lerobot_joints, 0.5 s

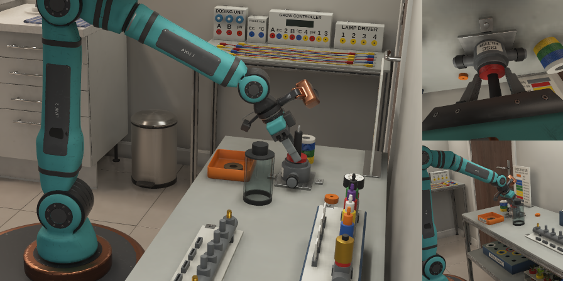R joints -18 -2 119 -1 30 1, 684 200 81, 53 16 -83, -30 95 0, 52. Camera 1161 -1556 767, -36 87 -34, 92 39 2
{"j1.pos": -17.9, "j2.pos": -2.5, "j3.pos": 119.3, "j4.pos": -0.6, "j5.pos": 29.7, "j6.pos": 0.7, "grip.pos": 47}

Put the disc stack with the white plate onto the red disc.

{"j1.pos": -17.9, "j2.pos": -2.8, "j3.pos": 118.8, "j4.pos": -0.6, "j5.pos": 30.5, "j6.pos": 0.8, "grip.pos": 69}
